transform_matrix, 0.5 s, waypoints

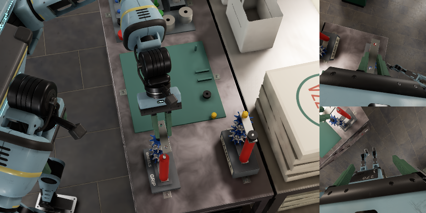R 336 -145 403, 0 0 -100, 0 -100 0, 110. L 547 43 202, 21 -49 -85, -91 -41 1, 23. Base. Camera 659 -548 1334, -10 51 -86, 98 21 0
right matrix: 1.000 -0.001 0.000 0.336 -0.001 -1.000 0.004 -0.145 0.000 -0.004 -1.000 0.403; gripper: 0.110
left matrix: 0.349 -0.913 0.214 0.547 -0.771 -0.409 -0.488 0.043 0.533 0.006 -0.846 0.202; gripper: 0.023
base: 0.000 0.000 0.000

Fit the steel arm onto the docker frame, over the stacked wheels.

right matrix: 1.000 -0.001 0.001 0.336 -0.001 -1.000 0.004 -0.145 0.001 -0.004 -1.000 0.403
left matrix: 0.349 -0.912 0.215 0.545 -0.769 -0.409 -0.490 0.029 0.535 0.006 -0.845 0.192; gripper: 0.000
